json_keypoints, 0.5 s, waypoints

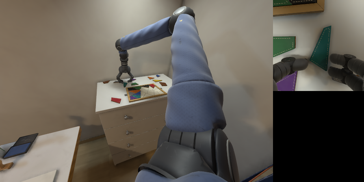R 727 -657 16, 1 1 -100, 66 75 2, 41, tips 0 -33 159, 15 31 161, -15 31 161. Base. Head -51 32. Camera 111 -78 432, 53 -66 -53, -78 -63 0
{"arm": {"points": [725.6, -659.0, 136.3, 706.8, -680.5, 15.8, 747.1, -634.4, 16.8], "thumb": [0.0, -32.6, 158.8], "index": [15.2, 31.2, 160.7], "middle": [-15.2, 31.0, 160.6]}, "base": [0.0, 0.0, 0.000], "head": [-0.891, 0.550]}

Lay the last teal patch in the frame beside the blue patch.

{"arm": {"points": [724.8, -658.6, 128.6, 705.9, -680.3, 8.1, 746.3, -634.1, 9.1], "thumb": [0.0, -32.8, 158.8], "index": [15.2, 31.3, 160.6], "middle": [-15.2, 31.1, 160.5]}}
